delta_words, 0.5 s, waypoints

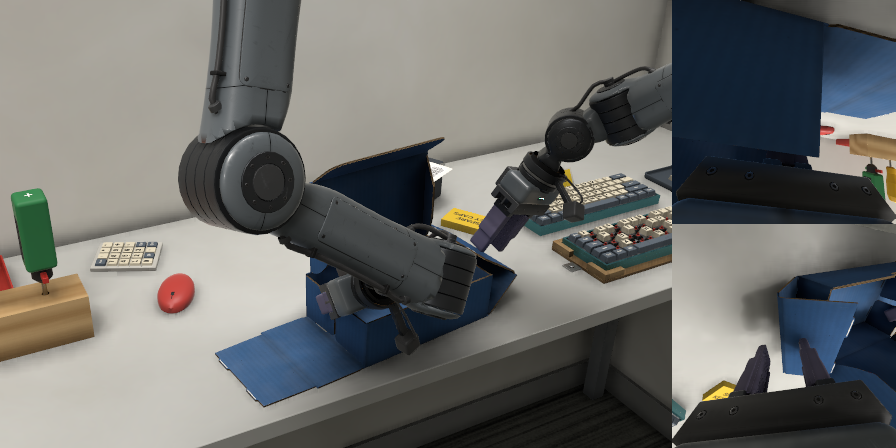R 252 636 1153, -47 88 3, -68 -34 -64, 42. L -1 661 1011, -45 63 63, -81 0 -58, 2. Base. Camera 1518, 1 47 88, 100 -1 0

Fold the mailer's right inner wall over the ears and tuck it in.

R left 42 up 2 near 36 tipnear 1 ccw 2 tipleft 6 open 2 L right 4 down 6 tipnear 1 cw 1 tipright 1 close 1 B500500500
